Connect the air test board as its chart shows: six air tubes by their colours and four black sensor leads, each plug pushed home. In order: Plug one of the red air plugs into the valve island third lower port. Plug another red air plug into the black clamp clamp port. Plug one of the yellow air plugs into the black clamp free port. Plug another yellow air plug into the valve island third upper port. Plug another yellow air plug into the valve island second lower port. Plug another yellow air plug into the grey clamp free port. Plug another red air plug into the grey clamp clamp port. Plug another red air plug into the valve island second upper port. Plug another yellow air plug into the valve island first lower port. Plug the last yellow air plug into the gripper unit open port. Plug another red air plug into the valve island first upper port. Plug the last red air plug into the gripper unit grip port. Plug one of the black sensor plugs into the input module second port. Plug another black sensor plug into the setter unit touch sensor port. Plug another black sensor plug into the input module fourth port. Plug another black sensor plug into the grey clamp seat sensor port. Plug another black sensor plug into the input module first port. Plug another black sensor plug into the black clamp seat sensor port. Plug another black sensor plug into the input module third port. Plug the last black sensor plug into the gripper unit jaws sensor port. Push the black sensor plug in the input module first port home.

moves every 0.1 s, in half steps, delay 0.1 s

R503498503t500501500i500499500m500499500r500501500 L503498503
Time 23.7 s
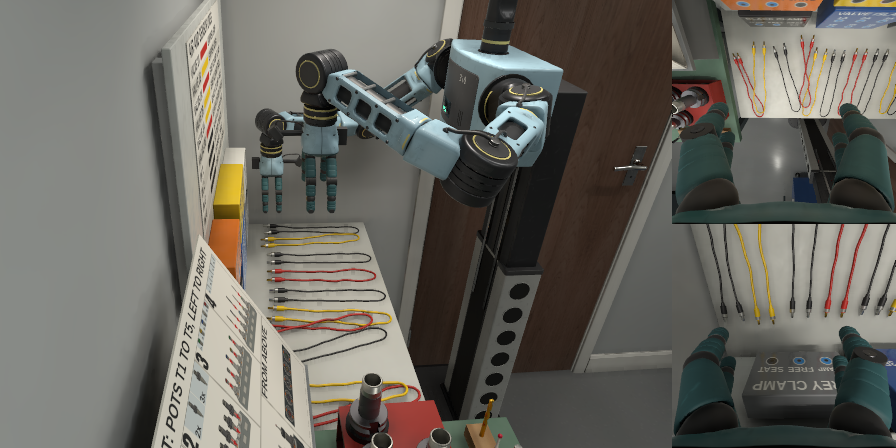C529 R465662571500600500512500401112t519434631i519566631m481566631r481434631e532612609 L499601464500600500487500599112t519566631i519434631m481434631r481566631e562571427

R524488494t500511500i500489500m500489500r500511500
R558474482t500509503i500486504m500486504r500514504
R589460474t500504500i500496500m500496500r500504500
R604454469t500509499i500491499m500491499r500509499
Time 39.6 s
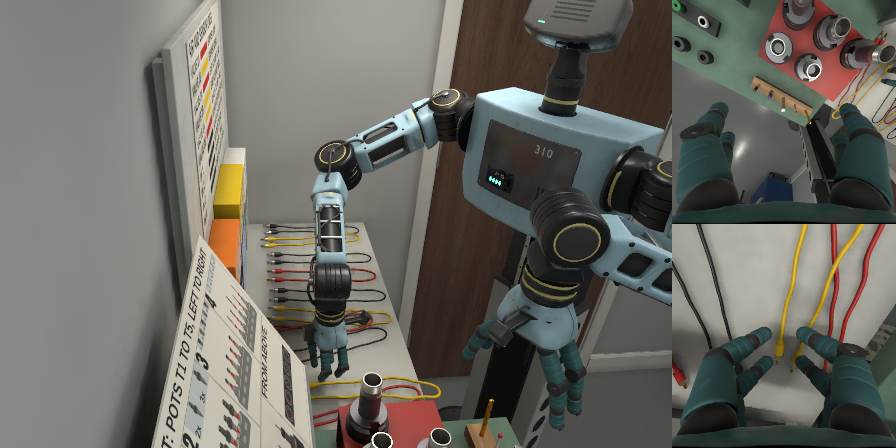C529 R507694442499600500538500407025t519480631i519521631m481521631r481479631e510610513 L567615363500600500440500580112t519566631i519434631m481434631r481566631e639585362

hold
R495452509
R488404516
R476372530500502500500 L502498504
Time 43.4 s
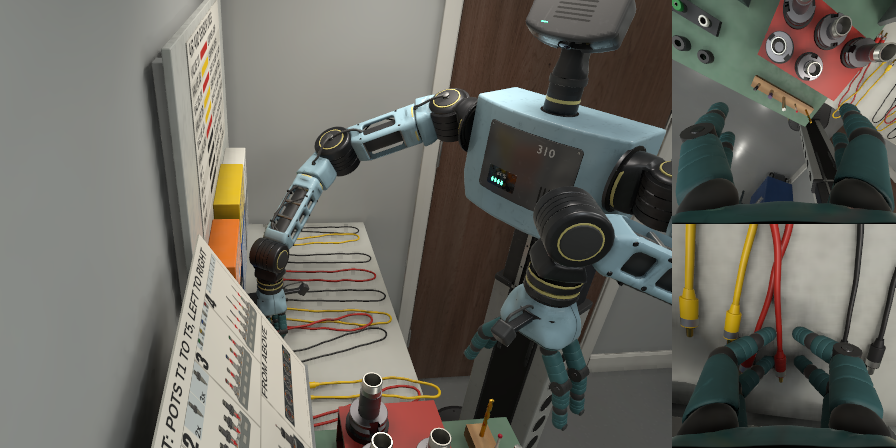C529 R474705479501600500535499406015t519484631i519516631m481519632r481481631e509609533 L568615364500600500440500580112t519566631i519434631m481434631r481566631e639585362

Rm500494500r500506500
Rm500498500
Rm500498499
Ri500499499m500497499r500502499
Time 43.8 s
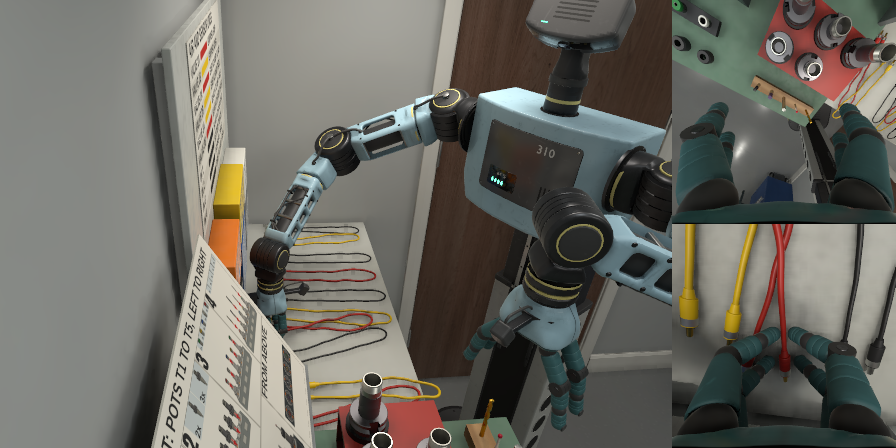C529 R474705479500600500535500406007t519489631i519512631m481519632r481482632e509609533 L567615363500600500440500580112t519566631i519434631m481434631r481566631e639585362

Rt500504498i500493497m500491497r500508497
Rt500508497i500487495m500484495r500514495
Rt500512494i500481491m500477491r500521492
Rr500516493
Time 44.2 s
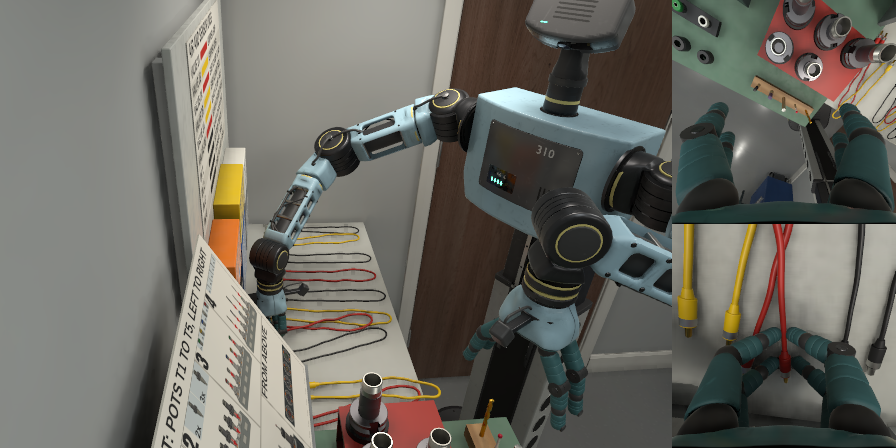C529 R474706479501600500535500406003t519490630i519510630m481513629r481488629e509609532 L567616363500600500440500580112t519566631i519434631m481434631r481566631e639585362

Rm500484493
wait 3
R502508507
R502504507
R502498507
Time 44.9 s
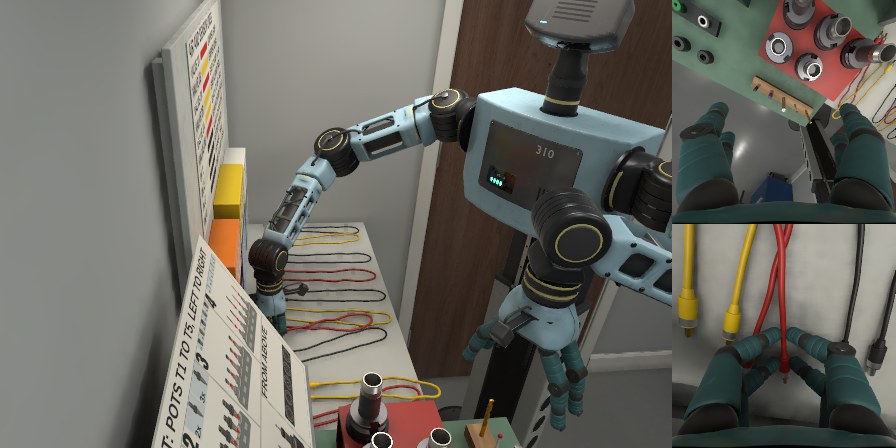C529 R474706479501600500535500406003t519490630i519509630m481513629r481488629e509609532 L567615363500600500440500580112t519566631i519434631m481434631r481566631e639585362

R500492506
R502478504
R502464501
R503468503
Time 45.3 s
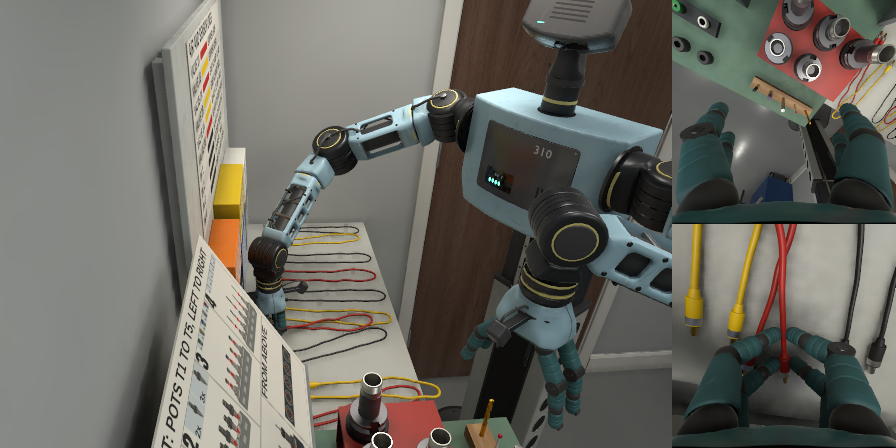C529 R474703479502600500535500406003t519490630i519509630m481512629r481488629e509608535 L567615364500600500440500580112t519566631i519434631m481434631r481566631e639585362

hold
R502494501
hold
hold
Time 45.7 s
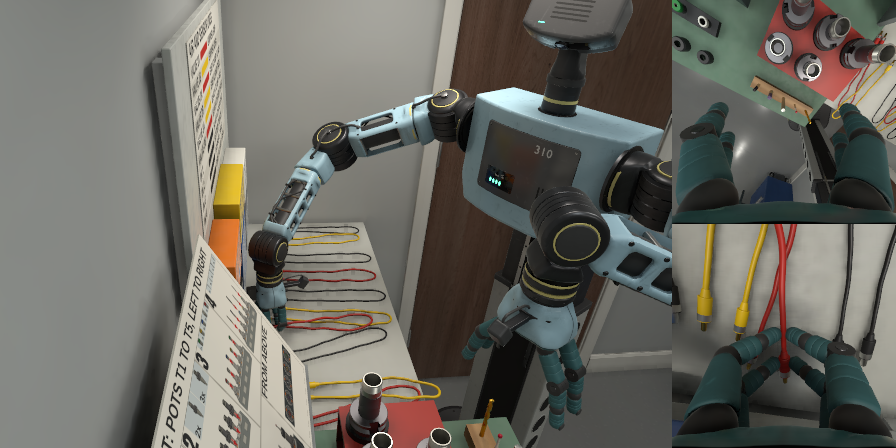C529 R474701479502600500535500406003t519490630i519509630m481512629r481488629e508607536 L567615364500600500440500580112t519566631i519434631m481434631r481566631e639585362

hold
R509462508500502500500
R517424517500504500500t500517492i500475486m500477488r500522488
R522398530500506500500t500519490i500472483m500474485r500525486
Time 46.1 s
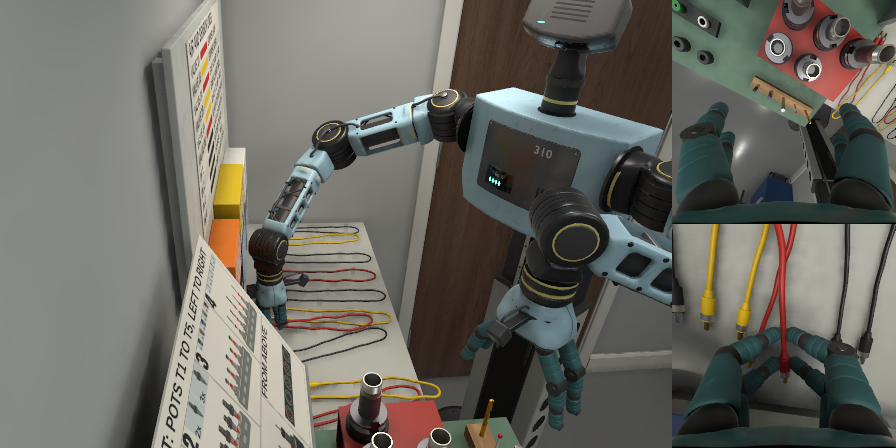C529 R475698480502600500534500406003t519490630i519509630m481512629r481488629e508606536 L567615364500600500440500580112t519566631i519434631m481434631r481566631e639585362

R528394543500508500500
R531402565500510500500
R535412584500514500500
R540428607500518500500
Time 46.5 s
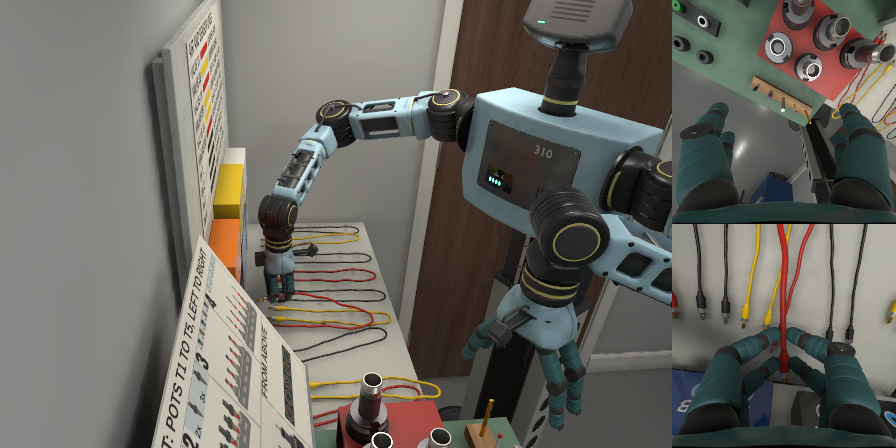C529 R479680488500600500530500404003t519490630i519509630m481512629r481489629e509597550 L567615364500600500440500580112t519566631i519434631m481434631r481566631e639585362

R541442621500520500500
R534458628500522500500
R524474625501520498500
R501500608501518498500
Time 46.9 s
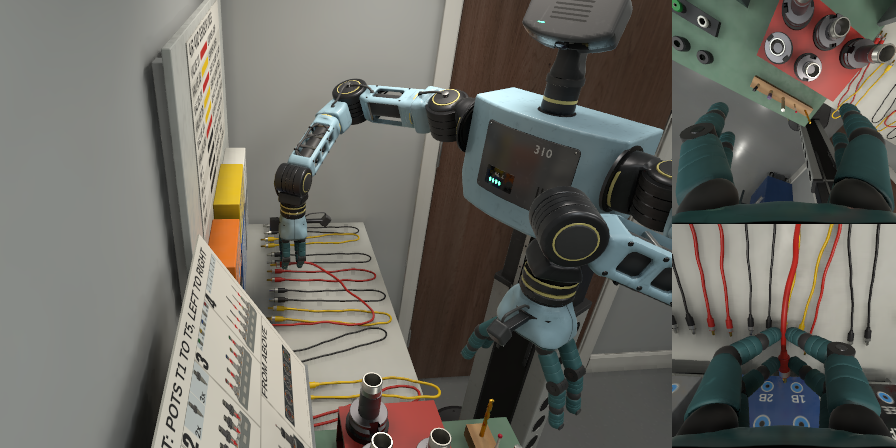C529 R485671508499600499518499402003t519490630i519509630m481512629r481489629e519588569 L567615364500600500440500580112t519566631i519434631m481434631r481566631e639585362

R477524584501514498500
R457542558
R447550539
R447544520502502501500m500474486
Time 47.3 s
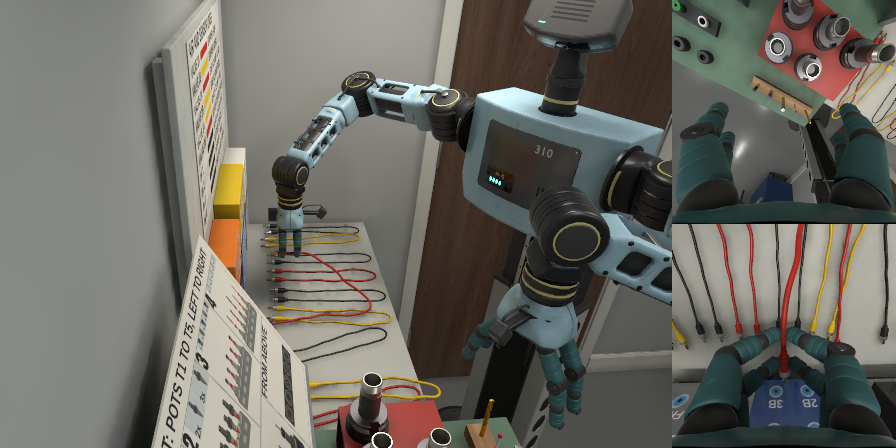C529 R480675522500600499511499401003t519490630i519509630m481512629r481489629e524585575 L567615364500600500440500580112t519566631i519434631m481434631r481566631e639585362

R451532510
R456518501
R462510498
R476504497
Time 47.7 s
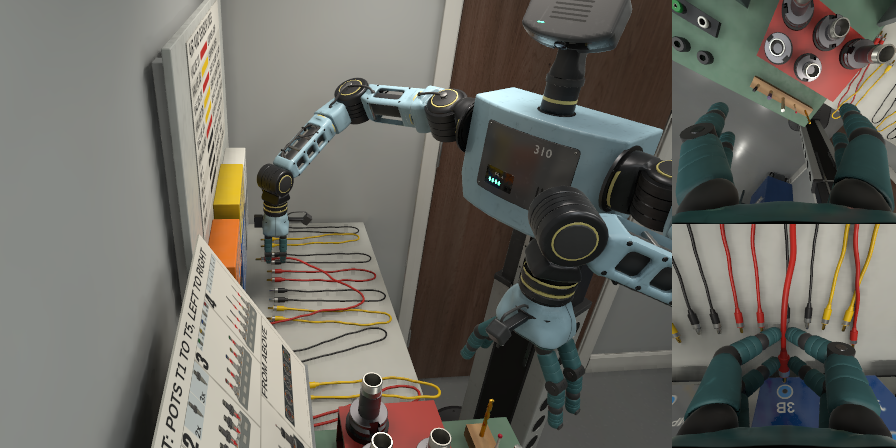C529 R472681524500600500510500401003t519490630i519509630m481511629r481488629e521588571 L567615364500600500440500580112t519566631i519434631m481434631r481566631e639585362

hold
hold
hold
hold
R500498500
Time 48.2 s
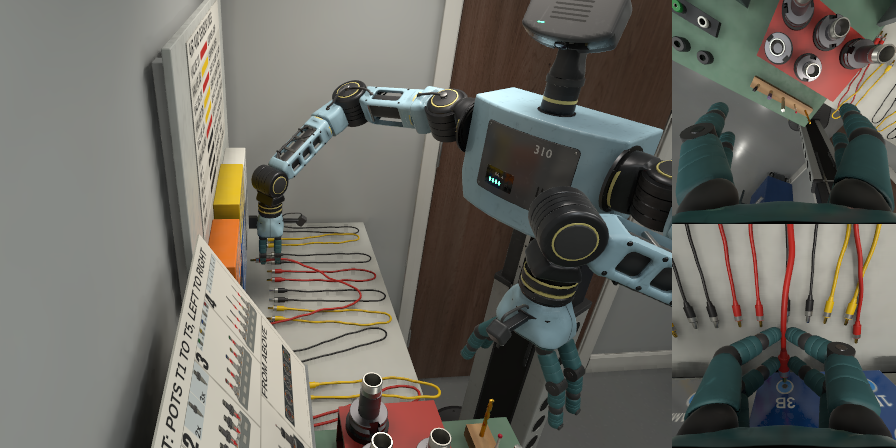C529 R469681523499600500510500401003t519490630i519509630m481511629r481488629e519590569 L567615364500600500440500580112t519566631i519434631m481434631r481566631e639585362

R496500499500498503500
R490500499
R489500498499496504500
R487500499
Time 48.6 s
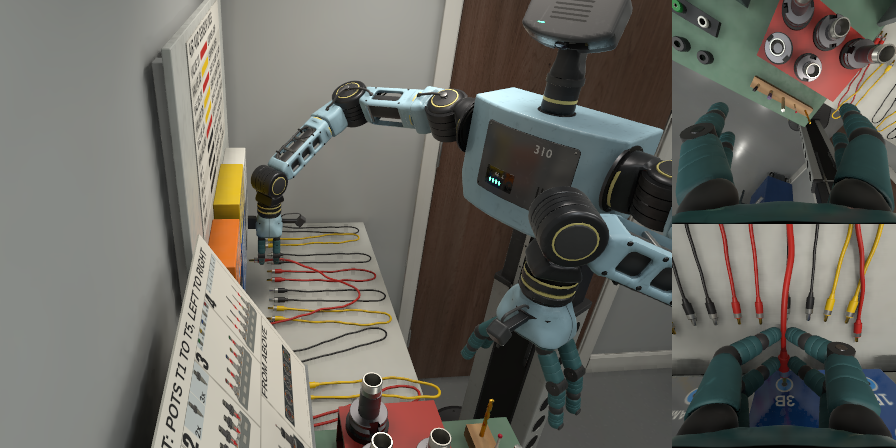C529 R468682523498600500511500401003t519490630i519509630m481511629r481488629e519590569 L567615364500600500440500580112t519566631i519434631m481434631r481566631e639585362

R490502499
R490502499
R490502499e489496488
Re492496491
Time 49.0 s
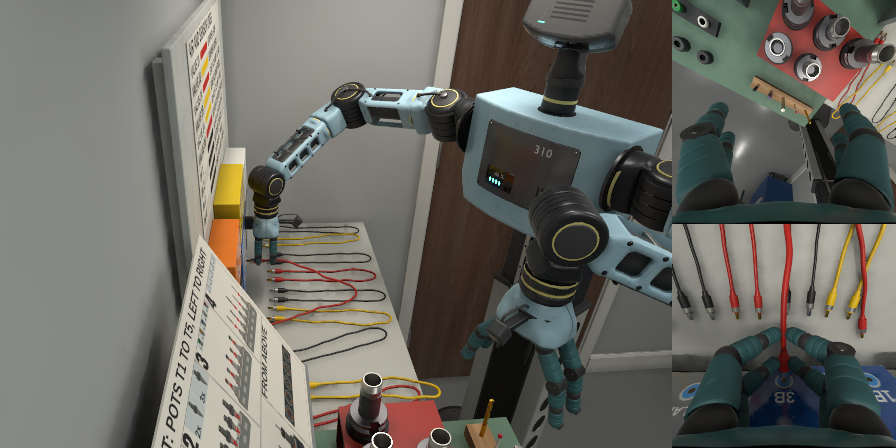C529 R466682523497600499512500401003t519490630i519509630m481511629r481488629e518590568 L567615364500600500440500580112t519566631i519434631m481434631r481566631e639585362

hold
R496500499
hold
hold
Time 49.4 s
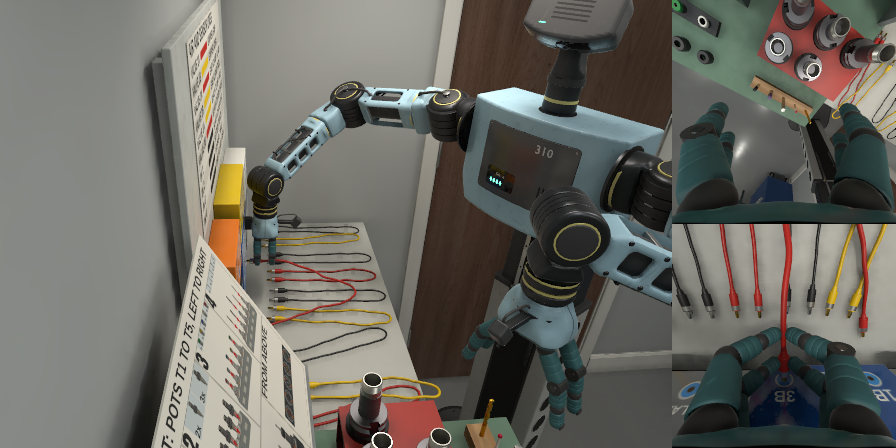C529 R465682523497600500512500401003t519490630i519509630m481511629r481488629e517590567 L567615364500600500440500580112t519566631i519434631m481434631r481566631e639585362

hold
Ri500473484m500475486
Rt500518491i500474485m500477487r500523487
R496500499t500517492i500475486m500478488r500522488
R491500498
R489498498t500516492i500476487m500479489r500521489
